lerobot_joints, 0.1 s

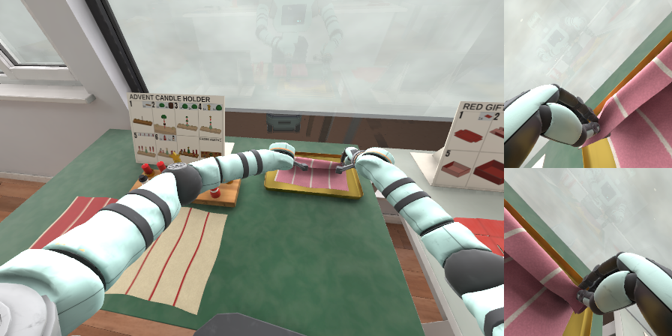R joints 59 27 -37 58 35 -50 47, 729 -169 67, 28 3 -96, 95 10 28, 0, tips 14 38 102, 17 49 105, 3 47 104. L joints 74 21 -69 57 35 -65 95, 706 60 66, 28 3 -96, -95 -10 -28, 0, tips 14 -38 102, 18 -48 105, 4 -48 105. Torso joints 223. Base. Head 15 38. Camera 156 22 587, 66 21 -72, 26 -97 -4
{"right_j1.pos": 59.3, "right_j2.pos": 27.3, "right_j3.pos": -36.8, "right_j4.pos": 58.3, "right_j5.pos": 35.2, "right_j6.pos": -49.6, "right_j7.pos": 47.4, "right_grip.pos": 0, "right_thumb_x.pos": 13.7, "right_thumb_y.pos": 38.3, "right_thumb_z.pos": 101.9, "right_index_x.pos": 17.4, "right_index_y.pos": 49.0, "right_index_z.pos": 104.7, "right_middle_x.pos": 3.0, "right_middle_y.pos": 46.5, "right_middle_z.pos": 103.6, "left_j1.pos": 74.5, "left_j2.pos": 21.3, "left_j3.pos": -68.6, "left_j4.pos": 56.6, "left_j5.pos": 35.4, "left_j6.pos": -65.0, "left_j7.pos": 95.0, "left_grip.pos": 0, "left_thumb_x.pos": 14.3, "left_thumb_y.pos": -37.7, "left_thumb_z.pos": 102.3, "left_index_x.pos": 17.8, "left_index_y.pos": -48.2, "left_index_z.pos": 104.7, "left_middle_x.pos": 3.7, "left_middle_y.pos": -47.6, "left_middle_z.pos": 104.7, "t1.pos": 222.9, "forward.pos": 0.0, "left.pos": 0.0, "turn_left.pos": 0.0, "pan.pos": 15.1, "tilt.pos": 37.9}

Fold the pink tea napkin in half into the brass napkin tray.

{"right_j1.pos": 59.8, "right_j2.pos": 28.1, "right_j3.pos": -38.1, "right_j4.pos": 58.6, "right_j5.pos": 38.3, "right_j6.pos": -51.0, "right_j7.pos": 47.3, "right_grip.pos": 0, "right_thumb_x.pos": 15.7, "right_thumb_y.pos": 56.0, "right_thumb_z.pos": 92.8, "right_index_x.pos": 16.4, "right_index_y.pos": 33.7, "right_index_z.pos": 98.2, "right_middle_x.pos": 3.8, "right_middle_y.pos": 41.5, "right_middle_z.pos": 101.5, "left_j1.pos": 74.4, "left_j2.pos": 21.4, "left_j3.pos": -68.1, "left_j4.pos": 57.1, "left_j5.pos": 38.1, "left_j6.pos": -66.1, "left_j7.pos": 93.6, "left_grip.pos": 0, "left_thumb_x.pos": 16.1, "left_thumb_y.pos": -57.3, "left_thumb_z.pos": 92.2, "left_index_x.pos": 16.9, "left_index_y.pos": -33.7, "left_index_z.pos": 98.4, "left_middle_x.pos": 3.8, "left_middle_y.pos": -40.8, "left_middle_z.pos": 101.4, "t1.pos": 222.8, "forward.pos": 0.1, "left.pos": 0.0, "turn_left.pos": 0.0, "pan.pos": 15.2, "tilt.pos": 37.9}
